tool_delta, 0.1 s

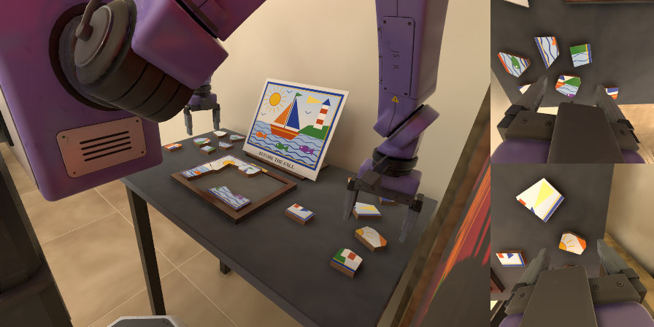R 263 333 421, 0 100 0, 81 0 -59, 94. L -145 309 909, 1 100 -1, -84 0 -55, 94. Base. Camera 1179, 1 44 90, 100 -2 0

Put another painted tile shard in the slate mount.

R500501500500500500501 L467492497500499514500 B500500500
